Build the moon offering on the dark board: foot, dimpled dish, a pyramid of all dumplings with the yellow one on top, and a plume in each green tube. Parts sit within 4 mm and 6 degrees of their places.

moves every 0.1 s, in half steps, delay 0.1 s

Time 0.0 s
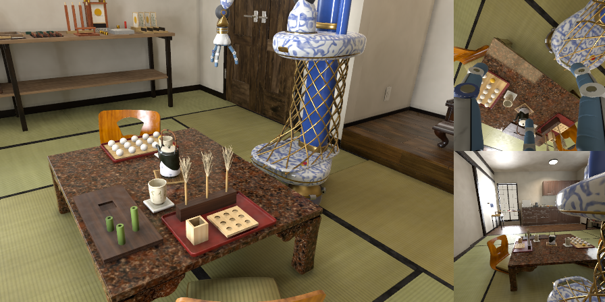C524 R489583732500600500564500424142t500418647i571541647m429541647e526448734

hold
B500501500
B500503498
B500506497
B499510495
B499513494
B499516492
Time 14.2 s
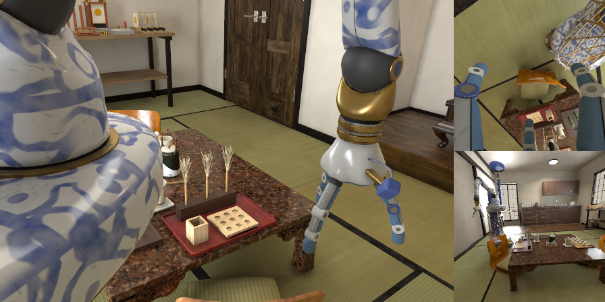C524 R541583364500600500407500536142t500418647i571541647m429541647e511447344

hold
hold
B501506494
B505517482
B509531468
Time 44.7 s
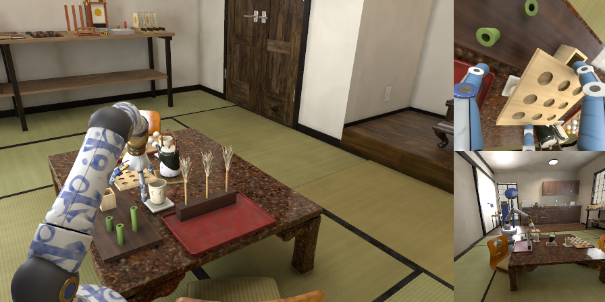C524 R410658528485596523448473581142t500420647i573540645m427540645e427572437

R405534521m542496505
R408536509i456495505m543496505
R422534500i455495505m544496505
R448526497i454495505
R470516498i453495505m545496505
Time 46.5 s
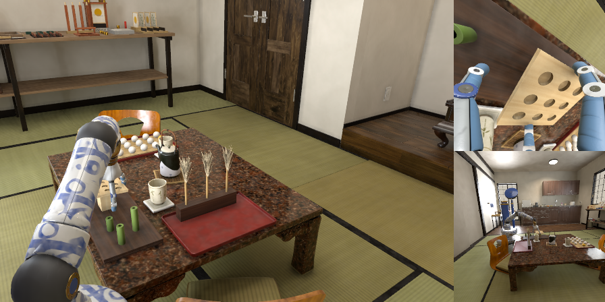C524 R386671531481597516450477583142t500420647i573541645m427541645e416584446

R500502500
R500500502
R500500504
R502502504502500500500i446495504m554495504
R502502504504500500500
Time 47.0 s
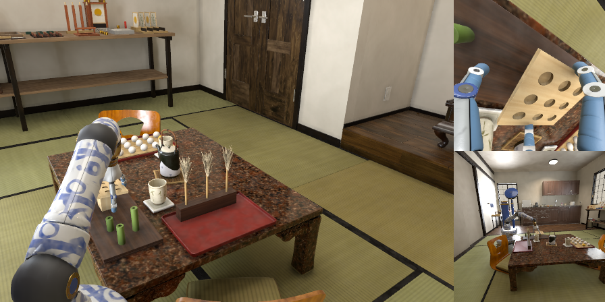C524 R386672531481597516450477583142t500420647i573541645m427541645e416585447

R500504502508500498500
R500506500512500497500
R500506498512500497500i445495504
R500506496510500499500i445496504m554495504
R498506496506500500500
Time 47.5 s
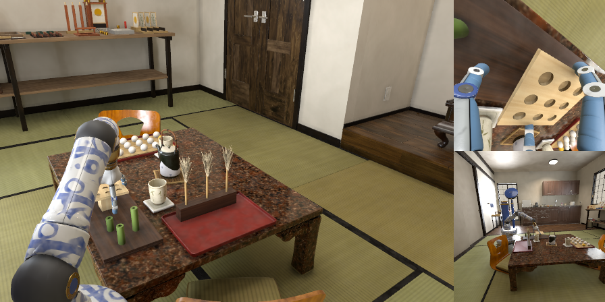C524 R386674532483596524449471581142t500420647i573542645m427542645e416581444

R500506498
R500506500
R500506500
hold
hold
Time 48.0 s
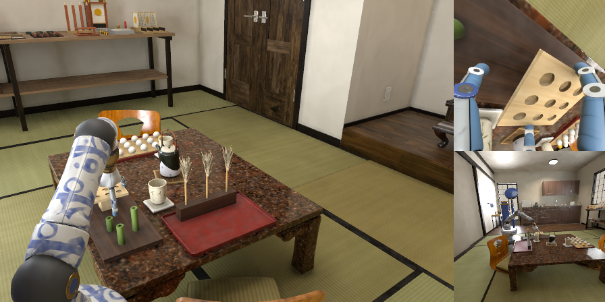C524 R386675531483595525450469581142t500420647i573543645m427542645e416581444

Ri446494504
hold
hold
hold
Ri446493504
Rm555495504
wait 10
Ri446492504
Rm554494504
hold
hold
Ri447492504
hold
hold
hold
hold
hold
hold
hold
Rt500497499i450494505m551496505
Rt500495499i451494506m550496506
R500502498t500496499
Rt500494497i456497505m546498505
R502504498t500499500i453495506m549495506
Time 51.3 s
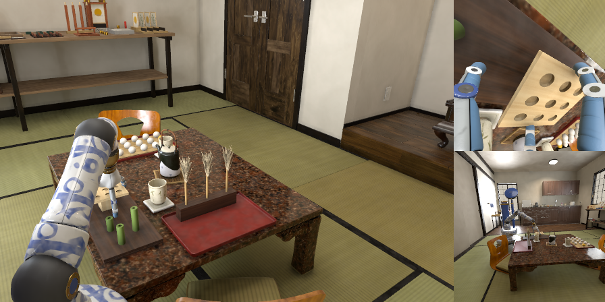C524 R387675531483595526450469581142t500415645i573543645m427545644e417580444

R502504496t500495497i459498505m543497505
R502506496t500500499i456496506m545495506
R502506498t500496497i461498505m540497505
R502506498t500499499
Rt500496498i465498505m537497505
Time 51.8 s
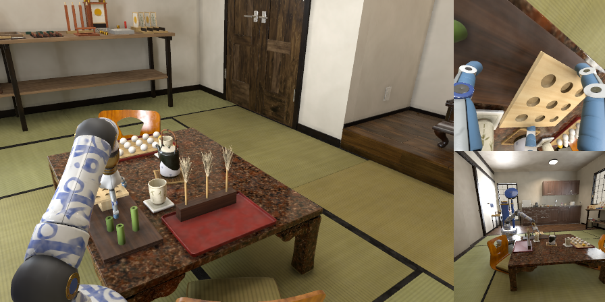C524 R387676530483595526450469581142t500411642i573545644m427547643e417580444

Rt500492495i472500503m529500504
Rt500492495i475501503m526501503
Rt500495496i478501502m524501502
Ri480502503m520498504
R500498500i481502503m518497504
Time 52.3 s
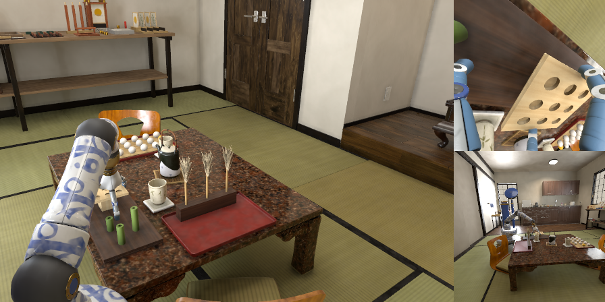C524 R387677530483595525450470581142t500402636i574550640m427551640e417580444

Ri484499504m515496505
Ri487498504m513497504
R500488500i489498504m511497504
R500472500t500502502i496498503m505498503
R504450496t500508506i507498499m494499499
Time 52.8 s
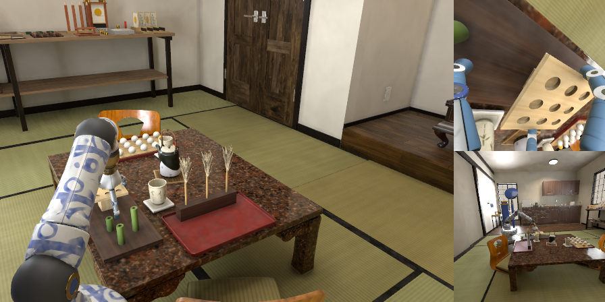C524 R387674530483595525449470581142t500402637i575551640m426549640e417579444

R511430489500500498500t500513509i509498497m491499497
R529420474500502496500t500514508i509499496m491500496
R546422460500504494500t500512505
R563432447498506494500t500509502
R573444440498506494500
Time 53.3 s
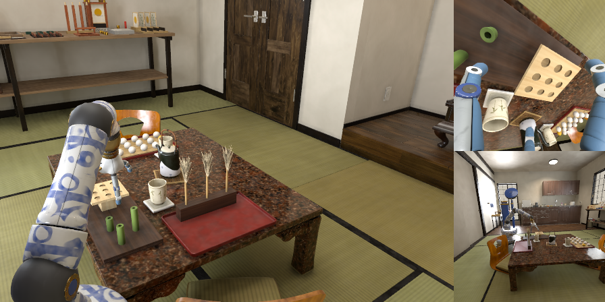C524 R397655522487596526451471582142t500421647i585549636m417549637e420565432

R581460438498506494500t500501500
R587474435498506492500m499500500
R591484435496506492500
R591492435496506494500m499500500
R595496437498506494500t500496499m501499501
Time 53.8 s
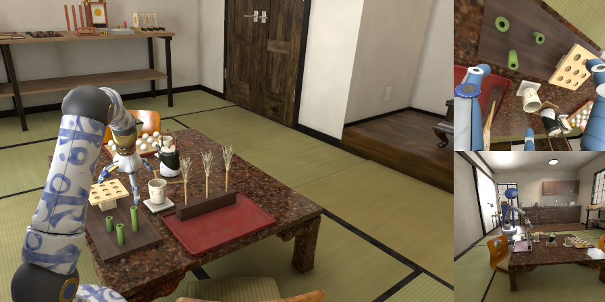C524 R420648504494597525454475585142t500422647i585549636m415549637e426553415

R593496439498506494500t500498499i490495505m511494506
R589494439496506494500t500493498i498499502m504498503
R585494442498504494500t500500501i495497505m506496505
R568496454498502496500t500503501i494497506m507496506
R544498470t500506501i491495507m509495506
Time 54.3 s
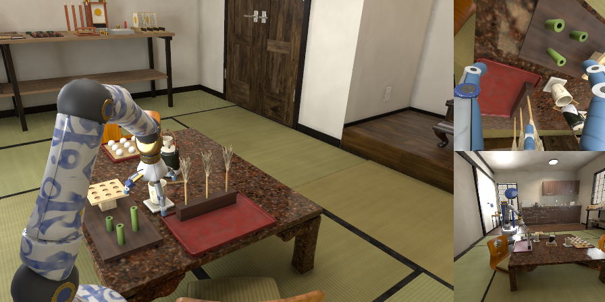C524 R443647489499597525456478587142t500419647i579546641m423544643e430548403

R523498483t500505500i489494505m510494504
Ri489493503m510494502
R502500500t500501500i491495501m510494500
Rt500501500i491495500m510494500
Rt500505500i490494500m510495500
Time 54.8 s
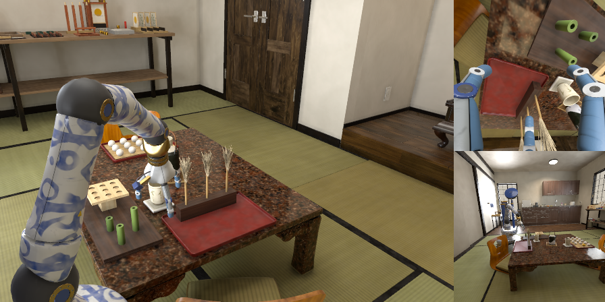C524 R446646487500597524456478587129t500425647i563536647m440535647e431547402

Rt500509500i490494500m510494500
Rt500510500i490494500m510494500
Rt500508500i490494500m510494500 B498503500
Rt500507500i490494500m510494500 B495510499
Rt500508500i490494500m510494500 B490519498
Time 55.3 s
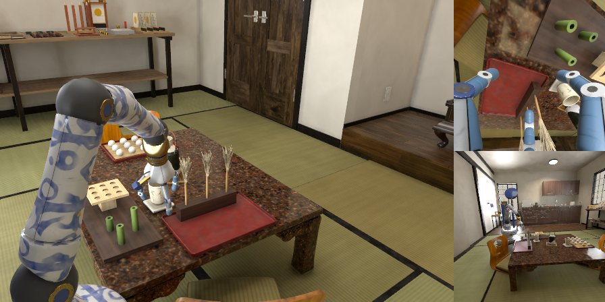C524 R445647487500597524456479587099t500437647i549528647m453527647e430547402

Rt500509500i490494500m510494500 B485527497
Rt500509500i490494500m510494500 B481534496
Rt500509500i490494500m511494500 B479537496
Rt500509500i489494500m509495500 B478538496
Rt500511500i495498500m505497500 B479536497
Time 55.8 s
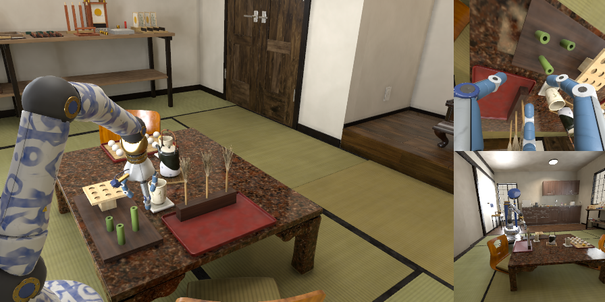C524 R426646491500597524457479588063t500452647i532518647m470517647e409547406

Rt500512500i495497500m503498500 B482532497
Rt500512500 B486525497
Rt500507498i489494497m510494497 B492516498
Rt500502500i499499500m501500500
Rt500503499i497498499m502499499 B500503500
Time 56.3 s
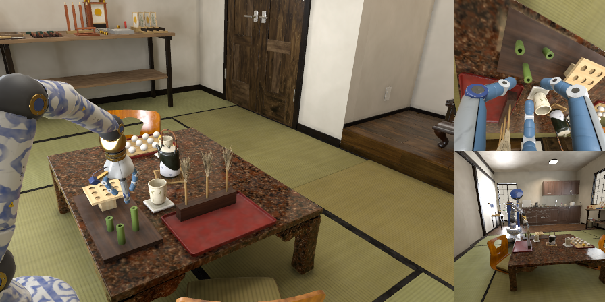C524 R414647493500597524458479588042t500466646i523513645m477513646e397547409

Rt500503501i504502501m496503501 B500505499
B501510499
B502514498
B502518497
Rm499500500 B502522497
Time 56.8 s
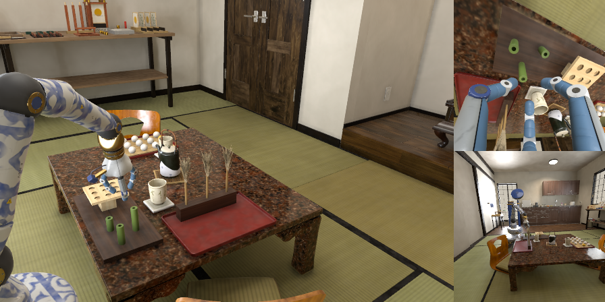C524 R411646497500597524459479589045t500469647i527515646m474516646e393547413

B503526497
B503530496
B504533496
B504537495
B505540495
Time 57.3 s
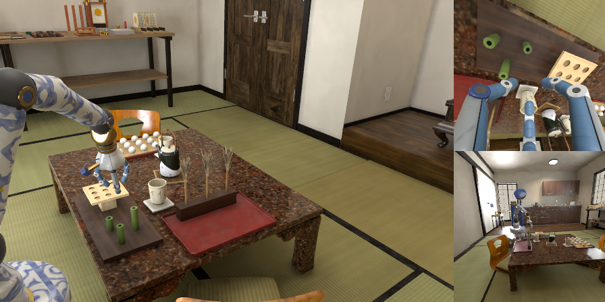C524 R402647509501597524460478589046t500469647i527515646m473515646e383547426

B505544494
B505546494
B506550493
B506552493
B507555493
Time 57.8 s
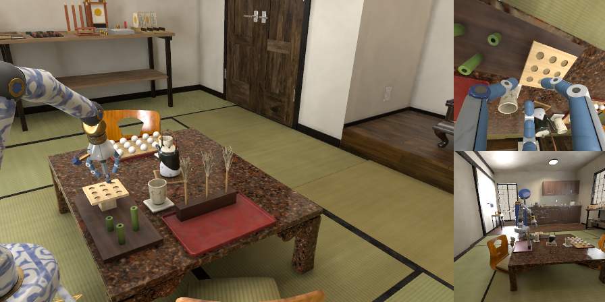C524 R388647528501597524462479590046t500469647i527515646m473515646e367547445

B506556493
B507559492
B507561492
B508564492
B507564492
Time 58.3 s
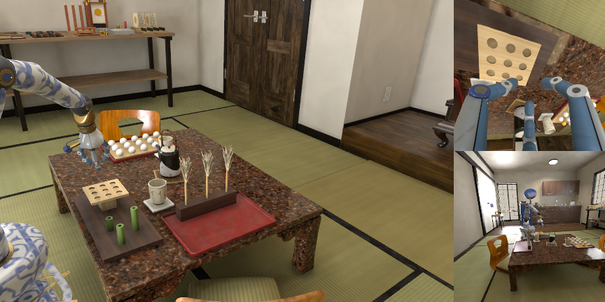C524 R371646552502597524465479591046t500469647i527515646m473515646e347547470

B508566491
B508568491
B508568491
B508569491
B508570491
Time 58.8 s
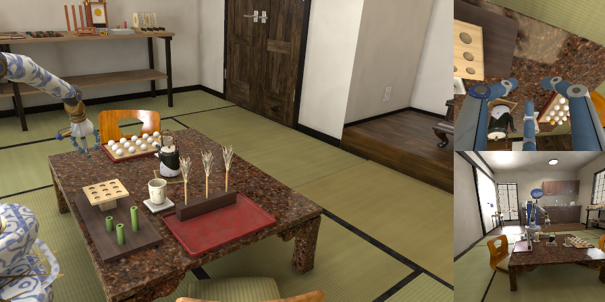C524 R353646580503597524468479592046t500469647i527515646m473515646e327547498

B508568491
B508569491
B508568491
B508568491
B508567491
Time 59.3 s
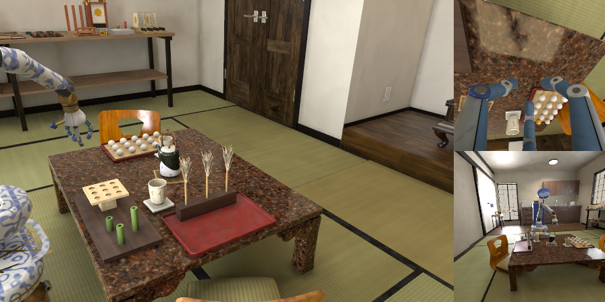C524 R336646609504597523471479593046t500469647i527515646m473515646e306547528

B508566492
B508564492
B508562492
B507561492
B507559492
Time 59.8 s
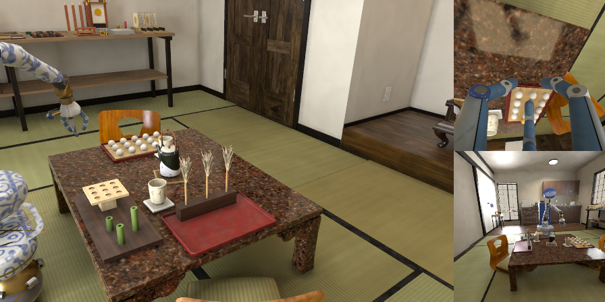C524 R320647637504597523474479594046t500469647i527515646m473515646e289547557

B507558492
B506554493
B506552493
B506549494
B505546494
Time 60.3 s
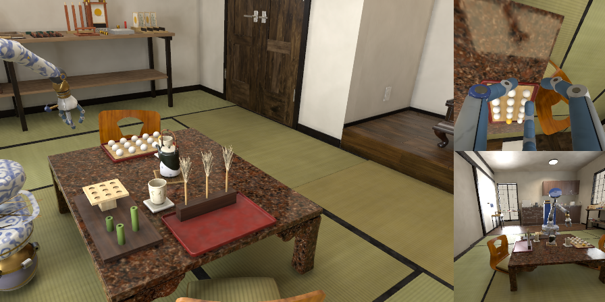C524 R309647658505597523476479595046t500469647i527515646m473515646e277547577

B505543494
B505540495
B504537495
B503533496
B503529496
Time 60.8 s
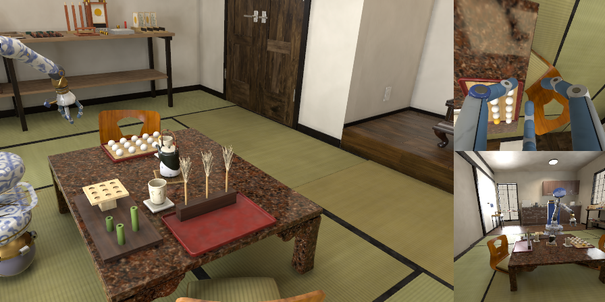C524 R300646677505597523478479595046t500469647i527515646m473515646e264547599

B503525497
B503521497
B502518498
B501514498
B501509499
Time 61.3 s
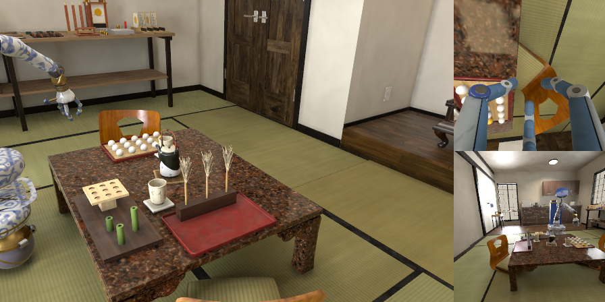C524 R295647686506597523479479595046t500469647i527515646m473515646e259547608

B501505499
hold
hold
hold
B502502499
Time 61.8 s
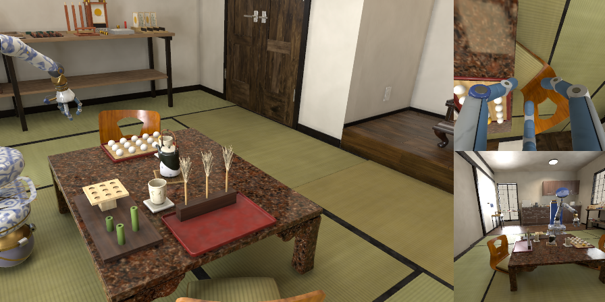C524 R295646687506597523480479596046t500469647i527515646m473515646e259547609

B509511496
B518523492
B524532489
B524532488
B518524491
